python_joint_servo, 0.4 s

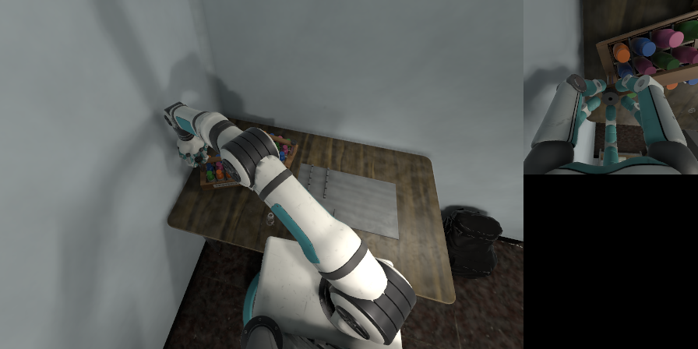R joints -54 67 49 0 64 -166, 482 587 163, 0 0 -100, -76 -65 0, 35, tips 0 -26 147, 25 -8 146, 15 21 147, -15 21 146, -25 -8 146. Torso joints 742. Base. Camera 9 205 923, 51 10 -86, 20 -98 0
arm.servo_j([-0.947, 1.170, 0.860, -0.001, 1.110, -2.897])
arm.gripper.move(0.035)
arm.move_thumb(0.000, -0.026, 0.147)
arm.move_index(0.025, -0.008, 0.146)
arm.move_middle(0.015, 0.021, 0.147)
arm.move_ring(-0.015, 0.021, 0.146)
arm.move_little(-0.025, -0.008, 0.146)
torso.move(0.742)
base.move(0.000, 0.000, 0.000)

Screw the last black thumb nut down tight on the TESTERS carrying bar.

arm.servo_j([-0.948, 1.169, 0.861, -0.002, 1.110, -2.935])
arm.gripper.move(0.030)
arm.move_thumb(0.000, -0.022, 0.147)
arm.move_index(0.022, -0.007, 0.146)
arm.move_middle(0.012, 0.017, 0.147)
arm.move_ring(-0.013, 0.018, 0.146)
arm.move_little(-0.022, -0.007, 0.146)
